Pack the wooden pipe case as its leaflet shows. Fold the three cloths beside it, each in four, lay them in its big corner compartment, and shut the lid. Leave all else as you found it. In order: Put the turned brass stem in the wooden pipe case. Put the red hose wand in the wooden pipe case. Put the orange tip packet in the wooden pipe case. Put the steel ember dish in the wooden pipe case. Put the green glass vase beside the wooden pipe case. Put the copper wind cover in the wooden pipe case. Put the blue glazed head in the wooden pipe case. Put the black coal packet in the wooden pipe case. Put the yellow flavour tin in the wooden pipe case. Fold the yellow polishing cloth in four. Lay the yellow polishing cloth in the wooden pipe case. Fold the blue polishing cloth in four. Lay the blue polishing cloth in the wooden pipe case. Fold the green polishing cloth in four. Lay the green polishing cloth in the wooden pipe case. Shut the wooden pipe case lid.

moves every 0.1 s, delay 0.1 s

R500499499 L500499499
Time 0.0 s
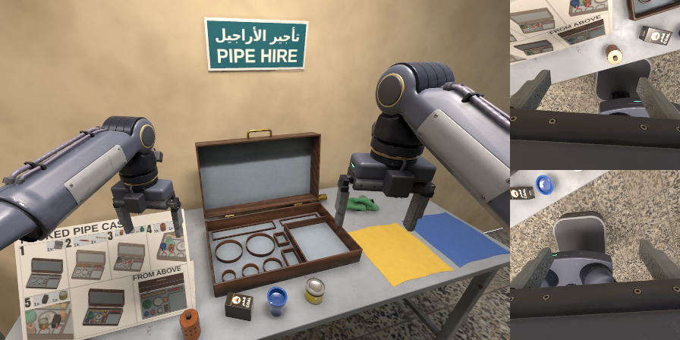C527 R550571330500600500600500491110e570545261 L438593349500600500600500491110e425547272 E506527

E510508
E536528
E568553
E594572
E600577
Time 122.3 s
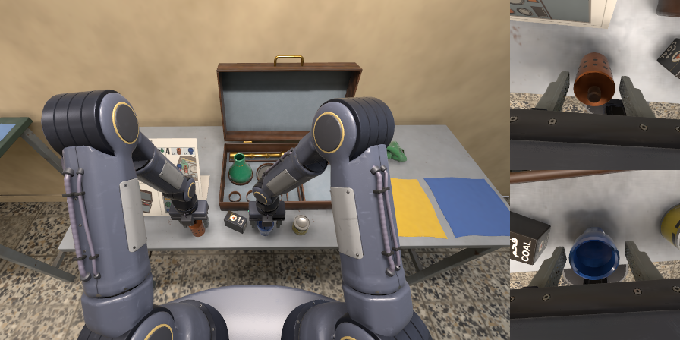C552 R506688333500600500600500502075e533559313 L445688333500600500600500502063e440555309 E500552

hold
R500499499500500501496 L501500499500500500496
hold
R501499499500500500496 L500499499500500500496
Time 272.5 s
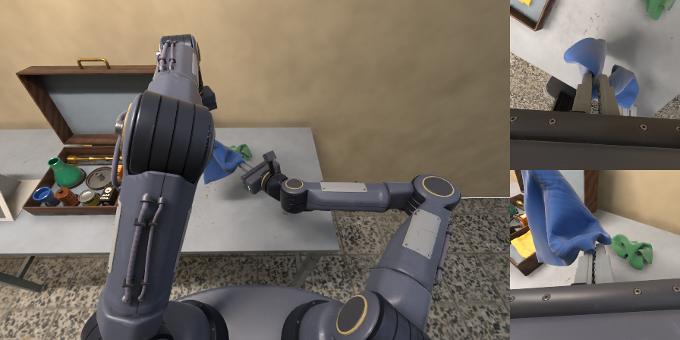C552 R484640366437533570574499567002e598616317 L455618373500600500587500549008e471548296 E500552

R506476495487497489500e490415483 L487522506500515500500
R506477495488497490500 L490522504500514500500
R506480495489498491500 L493520502500512500500
R505485496491498493500 L495517501501509500500
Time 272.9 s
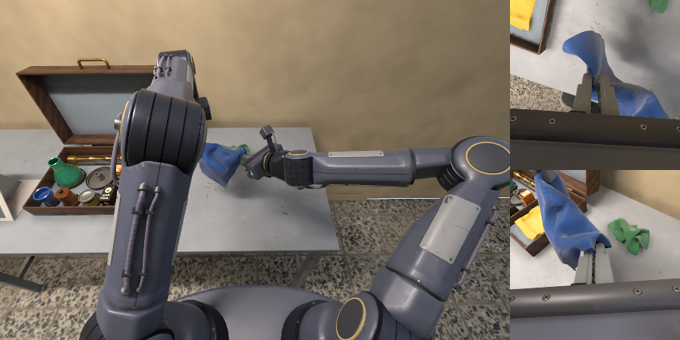C552 R487631364441553561571499570002e595580311 L450628376500600500595500531008e468551301 E500552

R504486497493498494500 L496514500501508500500
R503489497494499496500 L496511500500506500500
R502492497496499497500 L498507500500504500500
L499503499500502500500
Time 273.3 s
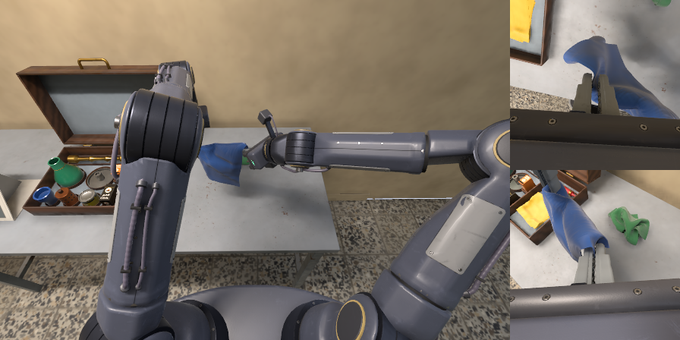C552 R489626363445563554570500571002e590563303 L449633376500600500598500521008e467552303 E500552

R500499498
hold
hold
hold
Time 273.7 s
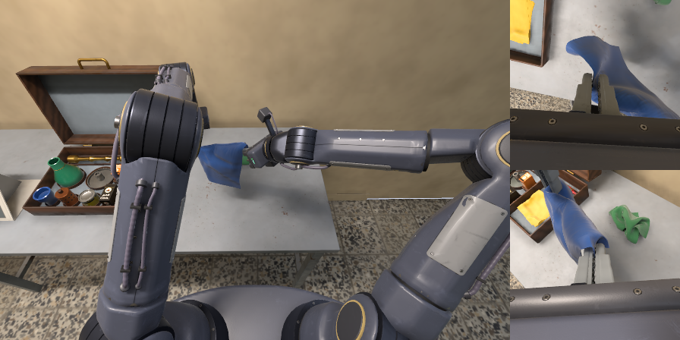C552 R489625363445564553569500572002e589562302 L449634376500600500598500519008e467552303 E500552

L500499499500500500536
hold
hold
hold
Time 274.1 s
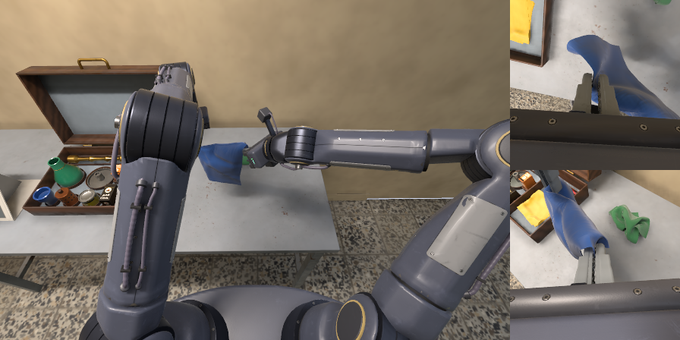C552 R489625363445564553569500572002e589562302 L449634376500600500598500519016e467552303 E500552

hold
hold
hold
hold
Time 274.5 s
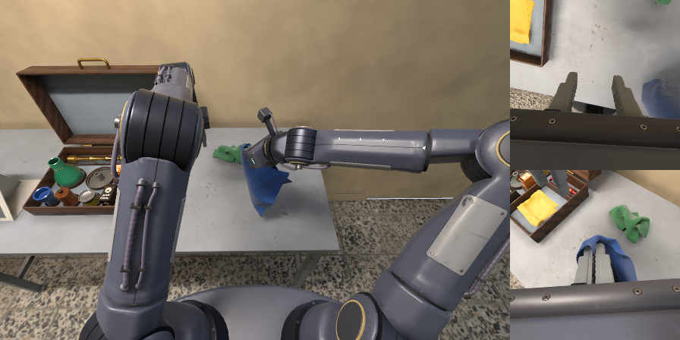C552 R489625363445564553569500572002e589562302 L449634376500600500598500519044e467552303 E500552

hold
hold
hold
hold
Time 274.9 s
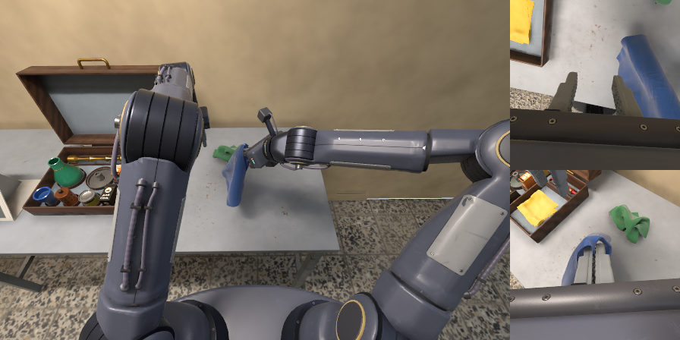C552 R489625363445564553569500572002e589562302 L449634376500600500598500519044e467552303 E500552

hold
L500500499
hold
hold
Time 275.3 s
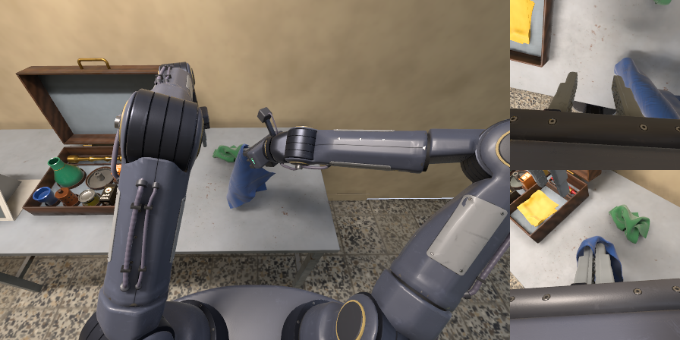C552 R489625363445564553569500572002e589562302 L449634376500600500598500519044e467552303 E500552

hold
hold
hold
hold
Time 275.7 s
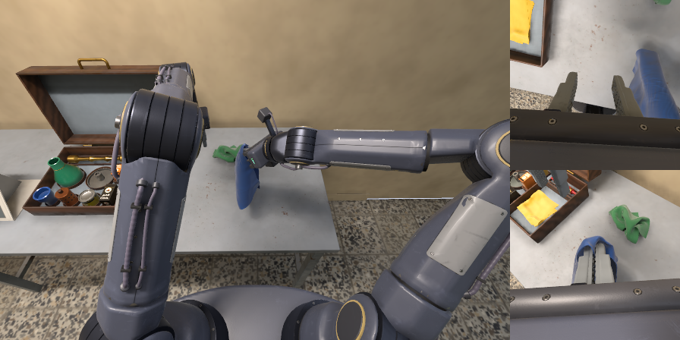C552 R489625363445564553569500572002e589562302 L449634376500600500598500519044e467552303 E500552

hold
hold
hold
hold
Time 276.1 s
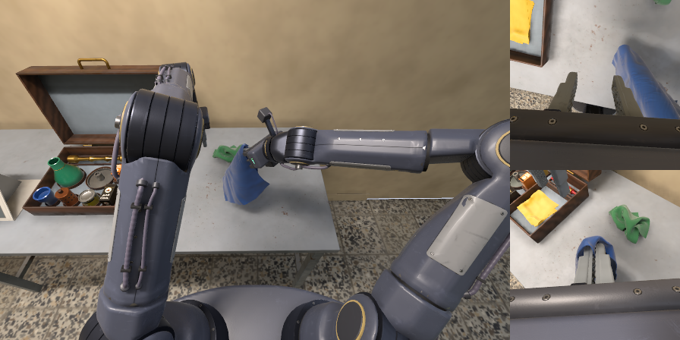C552 R489625363445564553569500572002e589562302 L449634376500600500598500519044e467552303 E500552

hold
hold
hold
hold
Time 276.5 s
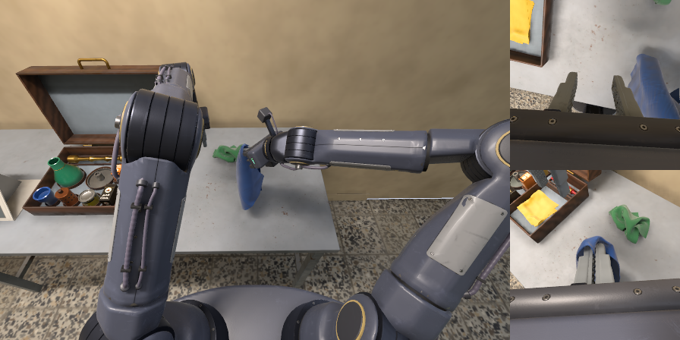C552 R489625363445564553569500572002e589562302 L449634376500600500598500519044e467552303 E500552

hold
hold
hold
hold
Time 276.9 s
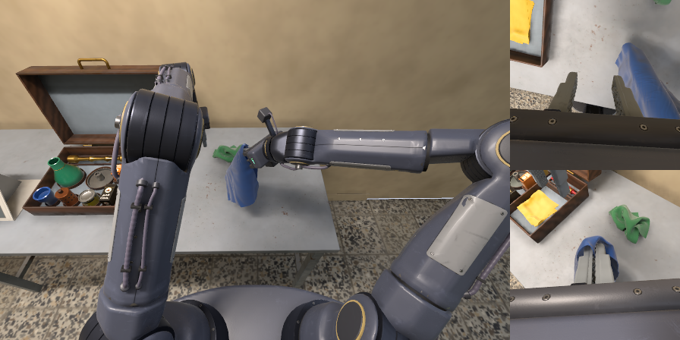C552 R489625363445564553569500572002e589562302 L449634376500600500598500519044e467552303 E500552

hold
hold
hold
hold
